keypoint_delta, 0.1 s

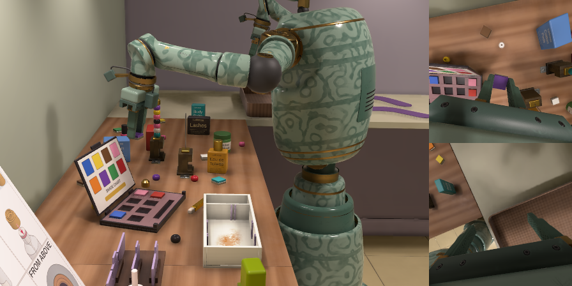R 157 261 2132, -26 97 4, 16 0 99, 110. L -196 357 1292, -15 98 8, 39 -1 92, 28. Base. Camera 499, 1 28 96, 100 -2 0

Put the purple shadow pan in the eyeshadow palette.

R500500500500500500500499500 L512499448495501493502500500
